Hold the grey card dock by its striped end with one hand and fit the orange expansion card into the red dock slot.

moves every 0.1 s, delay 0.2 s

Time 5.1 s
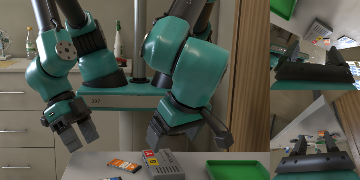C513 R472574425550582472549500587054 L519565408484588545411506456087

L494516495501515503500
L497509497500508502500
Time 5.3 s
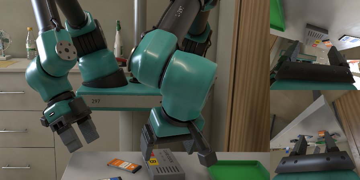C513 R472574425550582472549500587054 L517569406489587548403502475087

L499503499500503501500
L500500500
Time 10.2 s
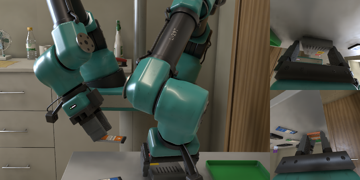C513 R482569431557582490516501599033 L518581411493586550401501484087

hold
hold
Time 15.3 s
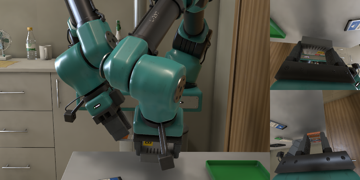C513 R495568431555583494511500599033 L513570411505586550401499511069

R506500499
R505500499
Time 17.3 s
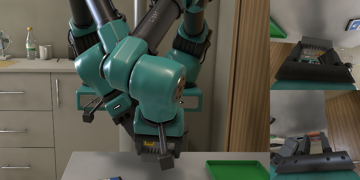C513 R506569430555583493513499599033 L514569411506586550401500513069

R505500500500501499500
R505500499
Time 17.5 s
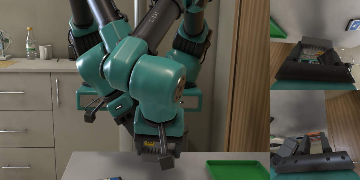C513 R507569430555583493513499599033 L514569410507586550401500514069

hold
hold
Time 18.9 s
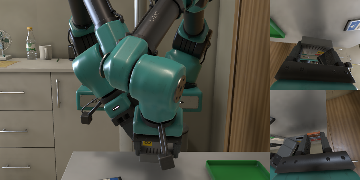C513 R506569430556583495510499599033 L513570411504586550401499510069

hold
hold
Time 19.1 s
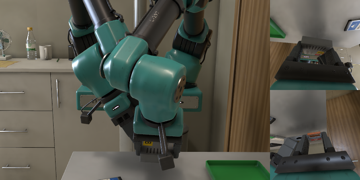C513 R505569430556583495510499599044 L513570411505586550401499511069

hold
R496499501
R489497501
R482493502
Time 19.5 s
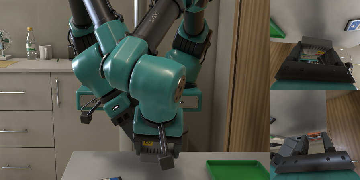C513 R505569430556583495510499599044 L513570411505586550401499511069

R477486503
R475478503 L501501500500499500500
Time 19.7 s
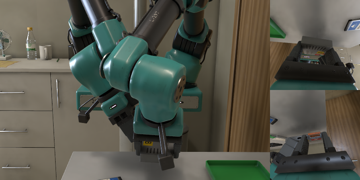C513 R503568430556583495510499599044 L513570411505586550401499511069

R476473502 L503503500500495500500
R478472502500500501500 L505505500500491499500
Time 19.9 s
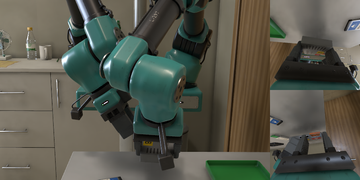C513 R498565431556583495510499599044 L513570411505586550401499511069

R481474502 L507507500500488499500
R486480502 L508509500500487500500
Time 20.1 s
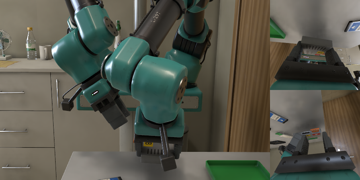C513 R494561431556583495510499599044 L514570411504586550400499510069

R490487501 L508510500500488500500
R494492500 L506512500500491499500
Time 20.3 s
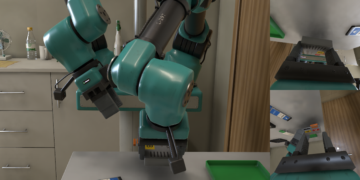C513 R488553432556583495510500599044 L515572411500587550400500499069

L503513500501495499500
L501513500501498500500
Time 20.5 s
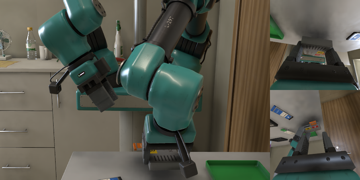C513 R486551432556583495510499599044 L517574411496587550400500491069

R500500500 L500511500
L500507500
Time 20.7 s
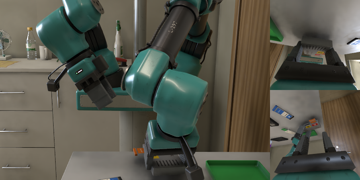C513 R485549432556583495510499599044 L518577411493586550401501485069

L500503500
hold
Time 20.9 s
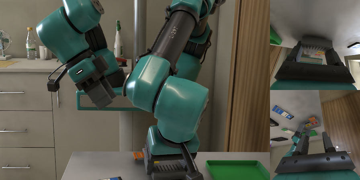C513 R485549432556583495510499599044 L518580411493586550401501484069

hold
L500500500
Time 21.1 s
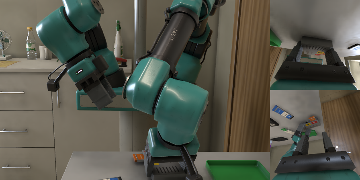C513 R485549432556583495510499599044 L518581411493586550401501485069

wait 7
L500500500500500500518
hold
hold
hold
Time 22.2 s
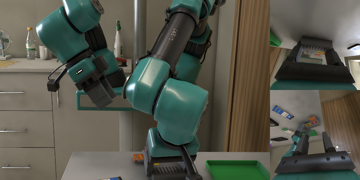C513 R485549432556583495510499599044 L518581411493586550401501485069

hold
hold
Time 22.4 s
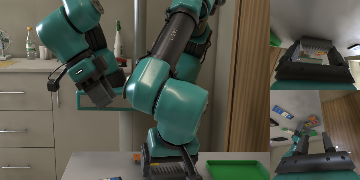C513 R485549432556583495510499599044 L518581411493586550401501485084

L500498500
L500493498
L501486496
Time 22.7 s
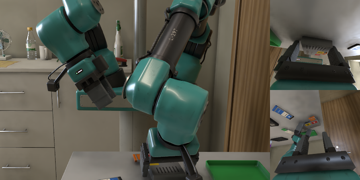C513 R485549432556583495510499599044 L518581411493586550401501485087

L502478492
L502472488
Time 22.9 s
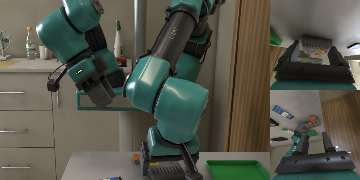C513 R485549432556583495510499599044 L518579410493586550401501485087

L502469485
L503468484
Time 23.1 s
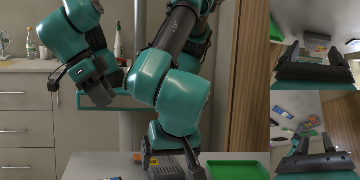C513 R485549432556583495510499599044 L518574409493586550401501485087

L503472485
L502477487
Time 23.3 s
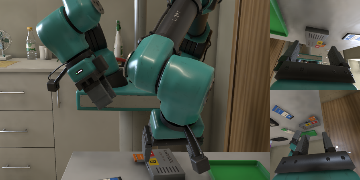C513 R485549432556583495510499599044 L519568405493586550401501484087

L501483490
L501490494
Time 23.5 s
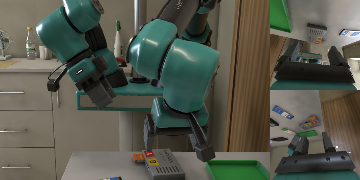C513 R485549432556583495510499599044 L519562403493586550401501484087

L500495498
hold
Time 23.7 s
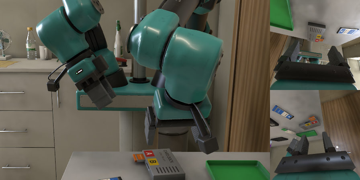C513 R485549432556583495510499599044 L520557400493586550401501484087

L500500500
hold
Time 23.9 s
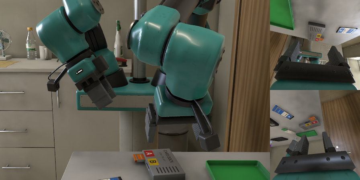C513 R485549432556583495510499599044 L520556399493586550401501484087

hold
hold
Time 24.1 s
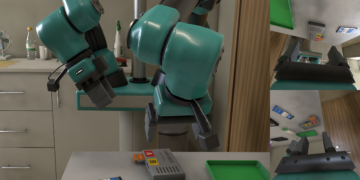C513 R485549432556583495510499599044 L520556399493586550401501484087

hold
hold
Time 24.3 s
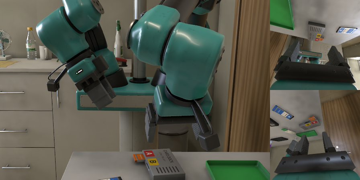C513 R485549432556583495510499599044 L520556399493586550401501484087

hold
hold
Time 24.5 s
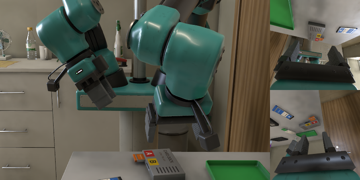C513 R485549432556583495510499599044 L520556399493586550401501484087

hold
hold
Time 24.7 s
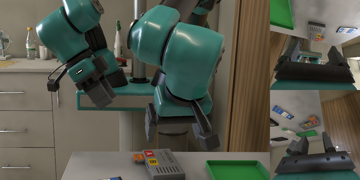C513 R485549432556583495510499599044 L520556399493586550401501484087

done
